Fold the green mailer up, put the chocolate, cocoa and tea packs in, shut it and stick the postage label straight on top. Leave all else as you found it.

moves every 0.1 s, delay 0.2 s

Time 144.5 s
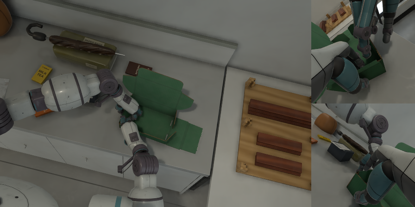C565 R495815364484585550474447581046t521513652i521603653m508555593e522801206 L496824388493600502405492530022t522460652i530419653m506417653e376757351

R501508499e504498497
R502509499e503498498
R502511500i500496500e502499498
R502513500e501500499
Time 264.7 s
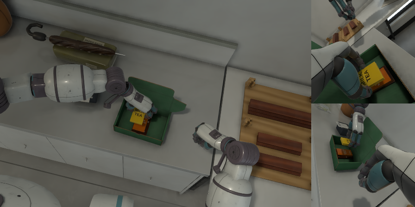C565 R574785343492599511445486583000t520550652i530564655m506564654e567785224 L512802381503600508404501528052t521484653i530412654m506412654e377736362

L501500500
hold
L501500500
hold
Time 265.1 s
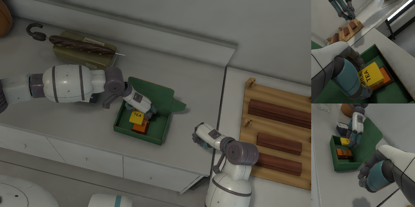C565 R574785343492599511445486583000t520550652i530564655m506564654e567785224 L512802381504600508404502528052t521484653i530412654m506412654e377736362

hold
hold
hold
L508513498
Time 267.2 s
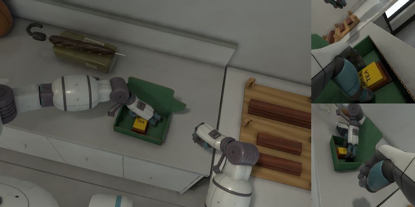C565 R574785343492599511445486583000t520550652i530564655m506564654e567785224 L516820380505600508404502528076t521492653i530396655m506397654e383745358

hold
Lt500498500
Lt500499500
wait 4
L499500500
hold
hold
hold
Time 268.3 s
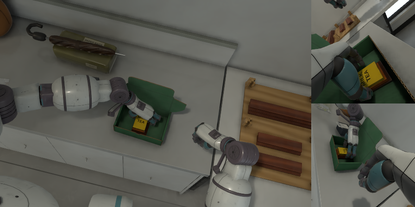C565 R574785343492599511445486583000t520550652i530564655m506564654e567785224 L516820380505600508404502528073t521489653i530396655m506396654e383745358

L499479499
L496459498
L488450500
L477458499t500498500i500501500m500502500e474477508
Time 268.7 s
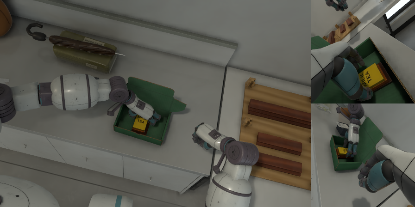C565 R574784343492599511445486583000t520550652i530564655m506564654e567785224 L515811380505600508404502528073t521489653i530396655m506396654e380742360

L465468501t500495500i500505500m500505500e464480505
L457477503e457486499
L453484503499497500500t500495500i500505500m500505500e454491494
L454486503498494499500t500496500i500505500m500505500e452492491
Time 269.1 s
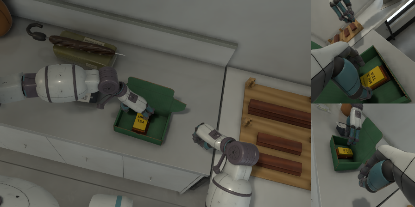C565 R574785343492599511445486583000t520550652i530564655m506564654e567786224 L502797380505600508404502528065t522485653i529399655m506400654e366734361

L457488503498489498500t500496500i500505500m500505500
L459490503497485498500t500496500i500505500m500505500
L460489502497483498500t500496500i500505500m500505500
L461489502497483497500t500496500i500505500m500505500
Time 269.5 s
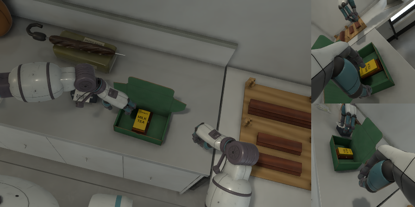C565 R574785343492599511445486583000t520550652i530564655m506564654e567786224 L484791380507600507401506513055t522480653i529405655m506406654e346731355

L461489502498483497500t500496500i500506500m500505500
L460490502498483497500t500496500i500506500m500505500e457493477
L460489503498483497500t500496500i500506500m500505500
L461490502498483498500t499496500i500506500m500505500
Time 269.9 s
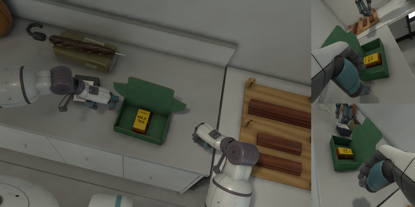C565 R574785343492599511445486583000t520550652i530564655m506564654e567786224 L467787381510599506401511488044t522476653i529412655m506412654e327729346

L461491501497483498500t499496500i500506500m500505500
L464490502498484497500t500495500i500506500m500505500
L477493502499490498500t500495500i500506500m500505500
L492498500t500495500i500506500m500505500
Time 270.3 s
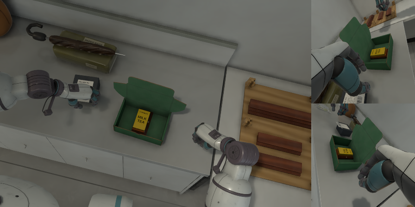C565 R574785343492599511445486583000t520550652i530564655m506564654e567786224 L451782381513599506408514463032t521471653i529419655m506418654e311728334

Lt500495500i500506500m500505500
Lt500495500i500506500m500505500
Lt500495500i500506500m500505500
L499500500t500494500i500506500m500505500
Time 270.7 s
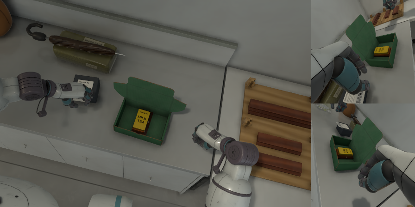C565 R574785343492599511445486583000t520550652i530564655m506564654e567785224 L449782381513599506409514460019t522465653i529427655m506424654e309727332

Lt500494500i500507500m500505500
L499500500t500494500m500505500
Lt500494500m500505500
Lt500494500m500505500
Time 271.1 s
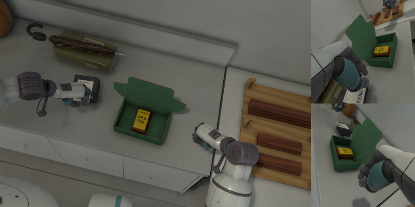C565 R574784343492599511445486583000t520550652i530564655m506564654e567785224 L448782381513599506409514460006t522458654i529434655m506431654e309727332

Lt500494500
L499500500t500494500
Re505495496 Lt500496499i500503499
Re516484487 Lt501486495i500510496m500505498
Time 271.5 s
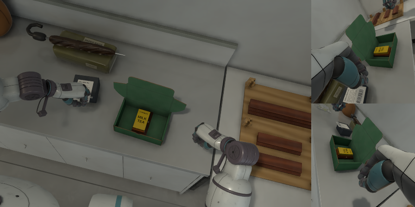C565 R574785343492599511445486583000t520550652i530564655m506564654e567785224 L448782381513599506409514460000t522452654i529435655m506435654e309727332

R500500500e524475480 Li500509496m500504498
R499500500e526471479 Lt501489497i500507497
Re525469480 Lt500498499i500502499m500499500
Re525467481 Lt500499499i500502499
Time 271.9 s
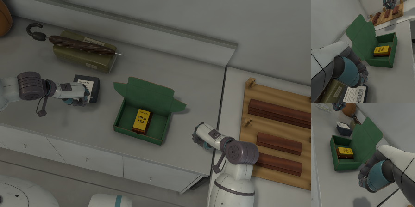C565 R574785343493599511445487583000t520550652i530564655m506564654e576776217 L448782381513599506409514461000t521449653i530436655m506438653e309727332

Re524467483 Li500502499
R499501500500499501500e523467485 Lt500499499
Re522466488
Re517472490
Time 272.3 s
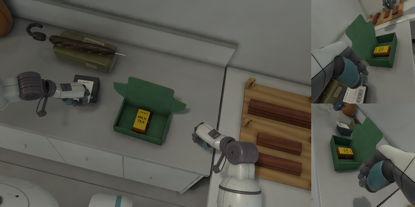C565 R574785343492599510445487583000t520550652i530564655m506564654e587762210 L448782381513599506409514460000t521450652i530435655m506437653e309728332

hold
R500501500 L500501500t500498500
hold
hold
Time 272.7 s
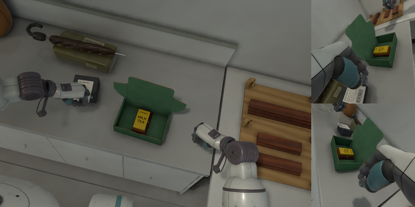C565 R574785343492599511445487582000t520550652i530564655m506564654e591755208 L448782381513599506409514460000t521451652i530435654m506437653e309727332

R500500500
Lt500497499
R499500502 L499500501t501497499i499503499
R498500504 L498500502 B498500498
R498500506500499500500 L496500503500499500500 B497499496
R497500507 L495500503i500503499 B496499495
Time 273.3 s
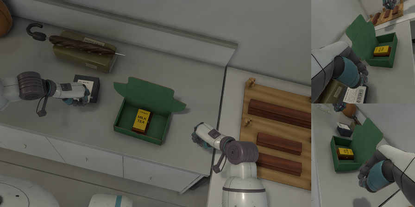C565 R573785344492599511445486582000t520550652i530564655m506564654e591755209 L448782381513599506409514461000t521450653i530435655m506437653e309727332

R496500510501499500500 L494500504500499500500 B495499494
R495500513500499500500 L493500506500498500500 B494499493
R494499514500498500500 L491500508 B493499492
R493499516500498500500 L491500508500498500500 B493499491
